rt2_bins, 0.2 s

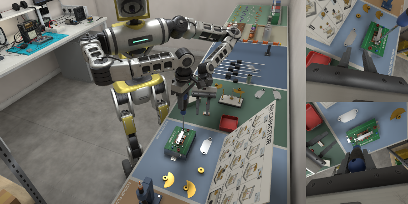R 416 63 214, 0 0 -100, 53 -85 0, 33. L 397 172 113, 58 -40 -71, -57 -82 0, 32. Base. Camera 1045 -276 772, -76 25 -60, 37 93 -7

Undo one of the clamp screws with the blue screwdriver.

0 128 128 134 128 128 100 202 128 128 128 128 128 128 181 128 128 128
